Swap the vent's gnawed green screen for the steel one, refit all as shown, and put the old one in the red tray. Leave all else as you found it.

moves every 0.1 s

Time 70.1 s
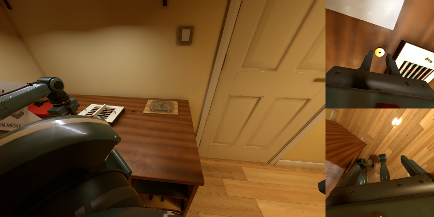C535 R592567263500600499571500430110e620524193 L389597355500600501506499600035e387545279 E545534

L511470516499521500489e502495518
L513480519499535500500
L515490522500544500500
L517495524500547500500
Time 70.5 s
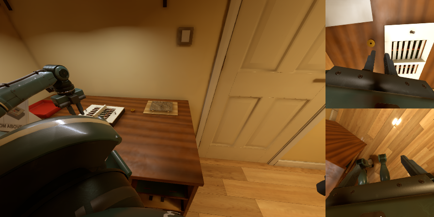C535 R592568263500600499571500430110e620525193 L395588363500600500550500586024e388544288 E545534

L519497526500547500500e507502527
L519498527500547500500
L519497527500547499500
L519497527500547500500
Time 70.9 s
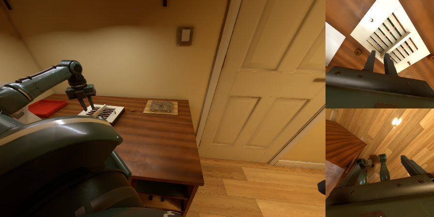C535 R592567262500600499571500430110e620524193 L403586374500600500594500533024e392543300 E545534

L516498523500541500500
L512499517500531500500
L508499511500520500500
hold
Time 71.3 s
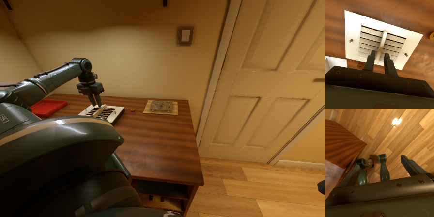C535 R592567263500600499571500430110e620524193 L409586382500600500599500485024e395542308 E545534

L500500501500502500500
hold
hold
L500507499
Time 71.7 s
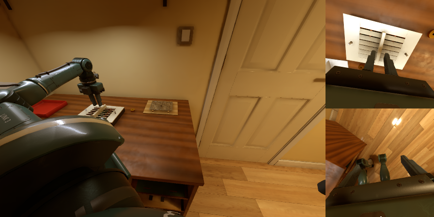C535 R592567262500600499571500430110e620524193 L409586382500600500599500483024e396542309 E545534

L500515499501499500500
L500517499
L500515499e498505496
L500513500
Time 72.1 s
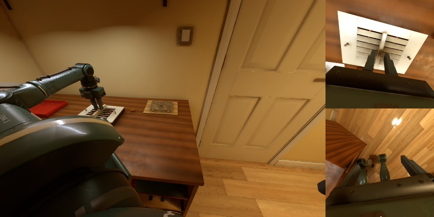C535 R592567262500600499571500430110e620524193 L409592382500600501599500484024e395543307 E545534

L500511500
L500507500
hold
hold
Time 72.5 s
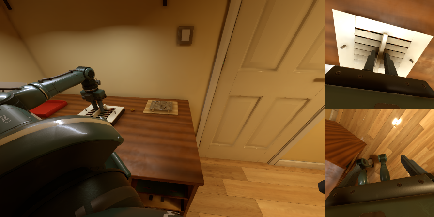C535 R592567263500600499571500430110e620524193 L409595382500600501599500484024e395543307 E545534

L500500500500500500476
hold
hold
hold
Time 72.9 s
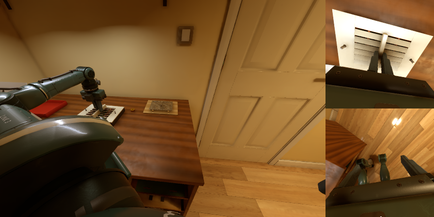C535 R592567263500600499571500430110e620524193 L409595382500600501599500484010e395543307 E545534

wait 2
L500499500
L500494500
L500488500
L500483500
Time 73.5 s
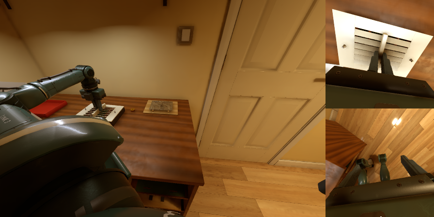C535 R592567262500600499571500430110e620524193 L409594382500600501599500484009e395543307 E545534

L500481500
L500482500
L500484500
L500490500
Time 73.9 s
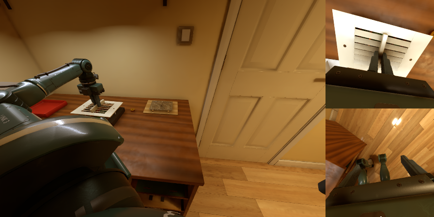C535 R592567262500600499571500430110e620524193 L409586382500600500599500484009e395543308 E545534

hold
hold
L506499488
L512499474
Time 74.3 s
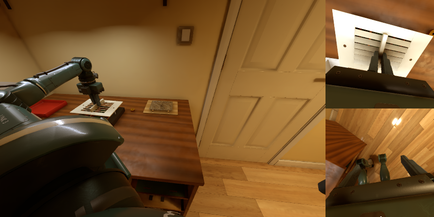C535 R592567262500600499571500430110e620524193 L410585380500600501599500484009e395542306 E545534

L517499461
L521499453e486504463
L522499450e488504463
L522499449e491497464
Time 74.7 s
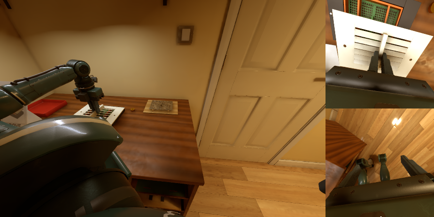C535 R592567262500600499571500430110e620524193 L418585361500600501599501484009e389543292 E545534

L523498449e492490461
L523500450
L520511455
L516523463
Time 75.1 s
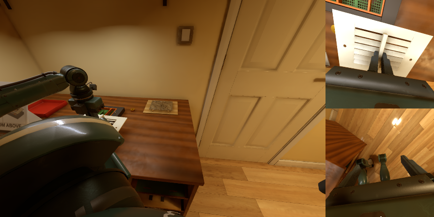C535 R592567263500600499571500430110e620524193 L427587341500600501599501484009e387540277 E545534

L510532478
L504534492e499506493
L501527499e499508499
L500516499e499504498
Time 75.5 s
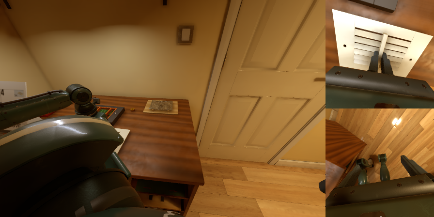C535 R592567262500600499571500430110e620524193 L429600335500600500599500484009e386543272 E545534

L500506500
L500501500
hold
hold
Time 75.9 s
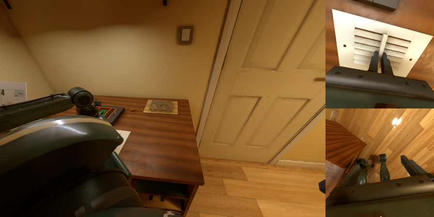C535 R592567262500600499571500430110e620524193 L429602335500600501599500484009e386543273 E545534

L500501500500500500512
hold
L500500500
hold
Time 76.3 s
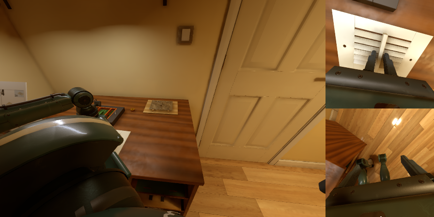C535 R592567263500600499571500430110e620524193 L429602335500600501599500484021e386543273 E545534

L500494500
L500484500
L498474505
L494467514e500497510
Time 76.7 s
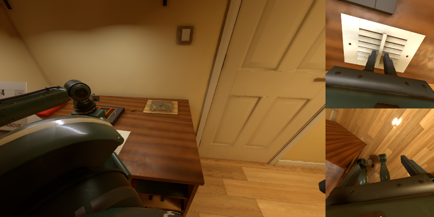C535 R592567263500600499571500430110e620524194 L429594337500600501599500484021e386541273 E545534

L489471525500500500540e501498519
L484485536500500500540e502498526
L481496542500500500540e503499529
L480500544500500500540e505501532
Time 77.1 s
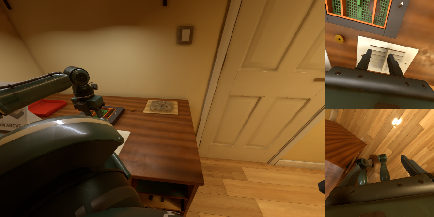C535 R592567262500600499571500430110e620524193 L422588352501600500599499484049e387541283 E545534

L481501544500500500540
L481501544501500501540
L480501544501500501532
L480501544
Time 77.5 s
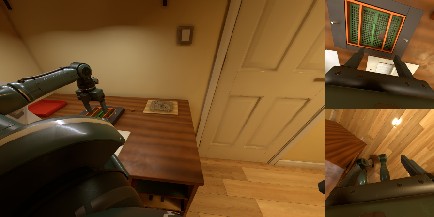C535 R592567262500600499571500430110e620524193 L415588369501600500599499484081e391541297 E545534

L483502538
L487501529
L492500518
hold
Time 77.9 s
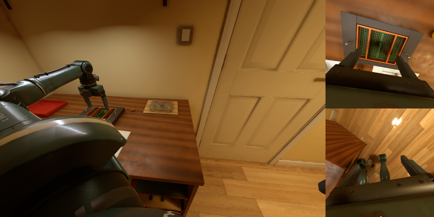C535 R592567262500600499571500430110e620524193 L409589381501600500599499484095e395541307 E545534

L499501502
hold
hold
L500510500
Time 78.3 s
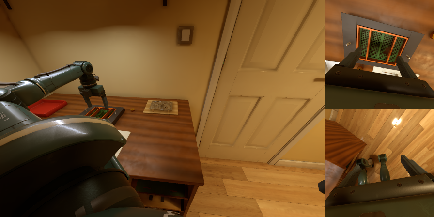C535 R592567262500600499571500430110e620524193 L409589382500600501599500484095e395541308 E545534

L500519500
L500522500
L500520500
L499517500
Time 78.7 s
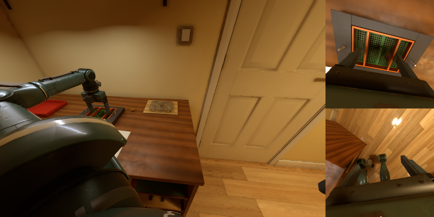C535 R592567263500600499571500430110e620524193 L409598382500600501599500484095e395541307 E545534

L500514500
L500508500
hold
hold
L500500500500500500479
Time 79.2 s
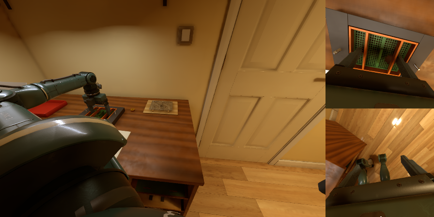C535 R592567263500600499571500430110e620524193 L409601382500600501599500484095e395541307 E545534

hold
hold
hold
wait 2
L500499500
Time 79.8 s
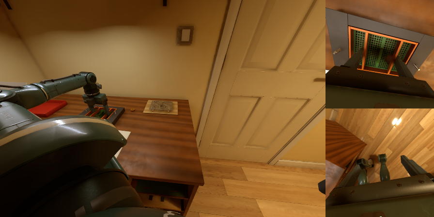C535 R592567263500600499571500430110e620524193 L409601382500600501599500484081e395541307 E545534

L500492500500500500490e499504498
L500485500
L500478500
L500475500
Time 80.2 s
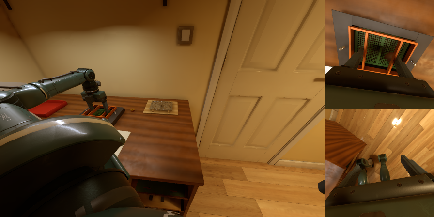C535 R592567263500600499571500430110e620524193 L409596382500600501599500484081e395542307 E545534

L500475500
L500479500
L500488500
hold
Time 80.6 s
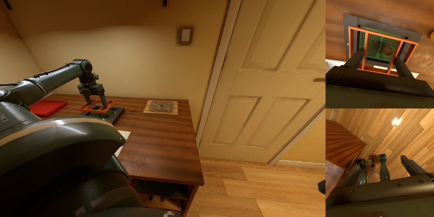C535 R592567262500600499571500430110e620524193 L409587382500600501599500484081e395541308 E545534

hold
L511500498
L524500495
L535500492
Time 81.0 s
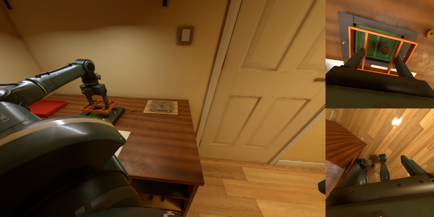C535 R592567262500600499571500430110e620524193 L412587381500600501599500484081e395541308 E545534

L543500490
L547500489
L548500489
L548500489e507506513
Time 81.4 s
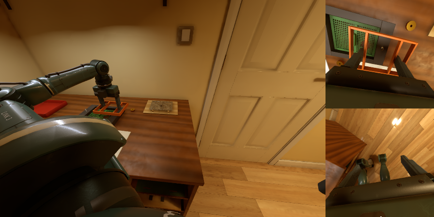C535 R592567263500600499571500430110e620524193 L433587376500600501599500484081e397541310 E545534

L548500489e509505515
L548501489e511502517
L546504489e512502518
L536517491
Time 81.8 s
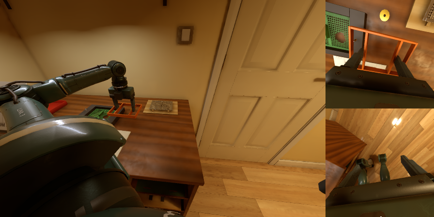C535 R592567263500600499571500430110e620524193 L454587371500600501599500484081e401542318 E545534

L524531494
L512535497
L504530499
L500521500
